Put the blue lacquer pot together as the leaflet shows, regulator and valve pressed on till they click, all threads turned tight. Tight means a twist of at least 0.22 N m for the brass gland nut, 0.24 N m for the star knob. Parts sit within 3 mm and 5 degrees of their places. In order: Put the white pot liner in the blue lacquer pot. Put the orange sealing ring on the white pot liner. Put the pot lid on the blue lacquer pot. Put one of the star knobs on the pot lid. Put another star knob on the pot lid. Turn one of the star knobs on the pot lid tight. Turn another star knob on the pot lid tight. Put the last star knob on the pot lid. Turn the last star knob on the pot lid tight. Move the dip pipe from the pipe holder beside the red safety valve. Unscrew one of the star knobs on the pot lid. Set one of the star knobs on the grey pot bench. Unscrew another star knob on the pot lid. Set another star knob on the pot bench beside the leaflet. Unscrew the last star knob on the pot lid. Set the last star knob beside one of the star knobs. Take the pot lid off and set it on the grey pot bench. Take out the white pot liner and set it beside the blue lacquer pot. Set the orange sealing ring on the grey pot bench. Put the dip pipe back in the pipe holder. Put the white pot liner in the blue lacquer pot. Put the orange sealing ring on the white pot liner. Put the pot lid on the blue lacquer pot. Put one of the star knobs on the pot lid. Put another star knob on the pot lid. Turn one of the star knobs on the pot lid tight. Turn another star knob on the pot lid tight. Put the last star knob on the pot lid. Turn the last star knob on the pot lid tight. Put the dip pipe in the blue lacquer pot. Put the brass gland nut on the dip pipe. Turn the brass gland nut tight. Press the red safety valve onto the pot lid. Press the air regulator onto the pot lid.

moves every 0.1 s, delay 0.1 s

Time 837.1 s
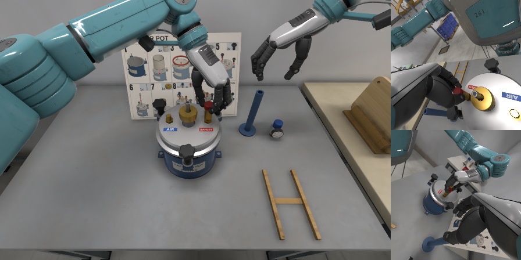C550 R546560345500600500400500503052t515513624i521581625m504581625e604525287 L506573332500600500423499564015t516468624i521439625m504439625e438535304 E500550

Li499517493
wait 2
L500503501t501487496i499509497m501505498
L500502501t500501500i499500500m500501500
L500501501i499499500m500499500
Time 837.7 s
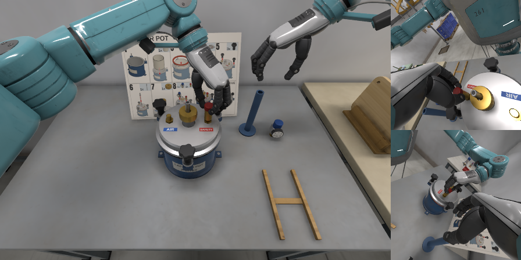C550 R546560345500600500400500503052t515513624i521581625m504581625e604525287 L506573332500600500423499564015t516469624i521439625m504438625e438535304 E500550

L500499500t500501500i499498500m500498500
L500495500t500501500i499498500m500497500
L500490500t500502500i500498500m500497500
L499488501t500504500i500496500m500496500
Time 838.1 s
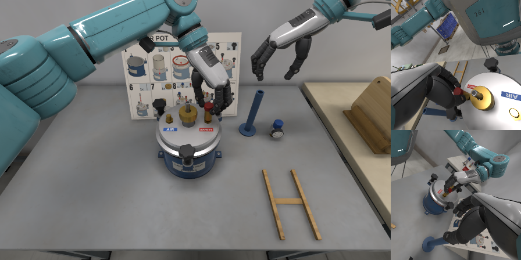C550 R546560345500600500400500503052t515513624i521581625m504581625e604525287 L506572332499600501423499564020t516471624i520435625m504436625e439534304 E500550

L499489502t500503500i500497500m500497500
Lt499502500i500498500
L500498500t499501500
hold
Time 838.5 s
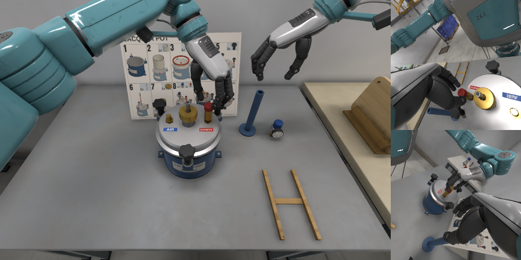C550 R546560345500600500400500503052t515513624i521581625m504581625e604525287 L506568333500600501423499564027t516474624i520432625m504432625e439533304 E500550

Li501499500
Lt500498500i501503500m500502500
Lt500496500i500505500m500504500
Li500505500
Lt500496500i500505500m500504500
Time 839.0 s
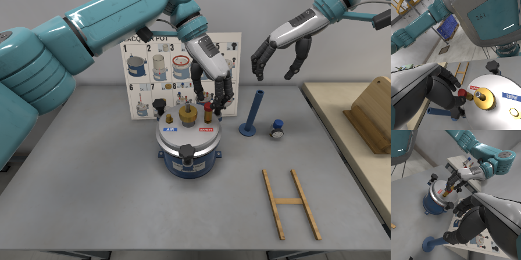C550 R546560345500600500400500503052t515513624i521581625m504581625e604525287 L506568333499600501423499564020t516471624i521437625m504436625e439533304 E500550

Lt500497500i500505500m500504500
Lt499497500i500505500m500504500
Lt499497500i500506500m500504500
Lt500497500i500506500m500504500
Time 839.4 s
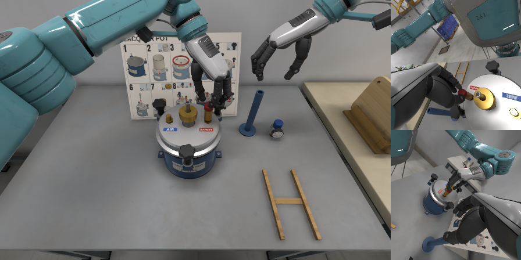C550 R546560345500600500400500503052t515513624i521581625m504581625e604525287 L506568333499600501423499564010t515467624i521443626m504441625e439533304 E500550

Lt500496500i500506499m500504500
Lt500496500i500506499m500505500
Lt500496500i500504500m500505500
Lt500496500m500505500
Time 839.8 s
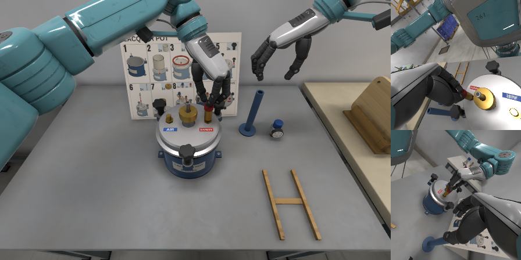C550 R546560345500600500400500503052t515513624i521581625m504581625e604525287 L506568333499600501423499564001t515463624i521449625m504446625e439533304 E500550

L500502500t500496500m500504500
L500505500t500496500
L500507500t500496500
L500509501t500498499i500502499
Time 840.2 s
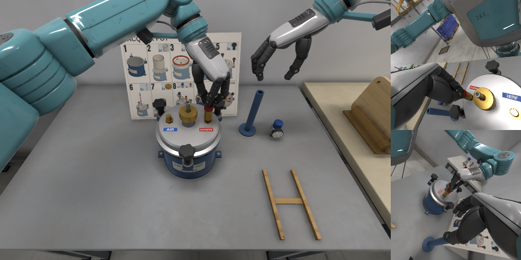C550 R546560345500600500400500503052t515513624i521581625m504581625e604525288 L506569332500600500423500564000t515460625i521450626m504450625e439533304 E500550

L499510501t500496499i500503499m501501500
L499511502
Lt501495499
L499511502t501492497i499506498m500502499
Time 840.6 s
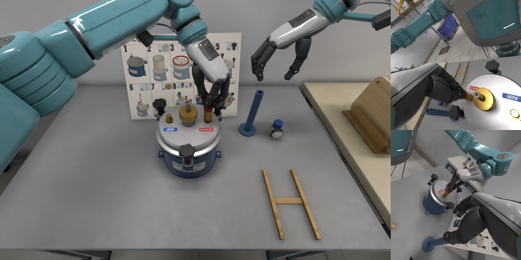C550 R546560345500600500400500503052t515513624i521581625m504581625e604525288 L506570333500600500423500564000t515461625i521451625m505451625e439534304 E500550

L499510502t501491497i499503498m500501499
L499510502i499506497m500502499
L499511502
Lt501493498i499506498m500501500
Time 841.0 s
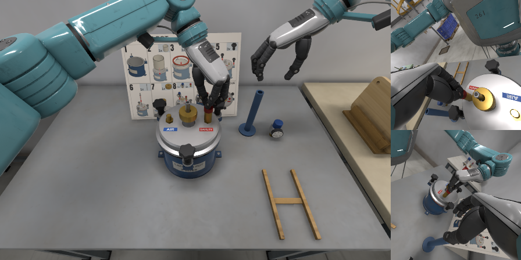C550 R546560345500600500400500503052t515513624i521581625m504581625e604525288 L506571332500600500423500564000t514460624i521451625m505452624e439535304 E500550

hold
hold
R507507503500498500500t501501500i500499500 L499502503t502495498i500503499m500499500
R516515506500496500500t501509500i500494500m500497500 L498493502t501505500i501491501m499489501
R526524509500494500500t500502500i500498500m500498500 L497481501500499500500t501517500i501480501m500481501
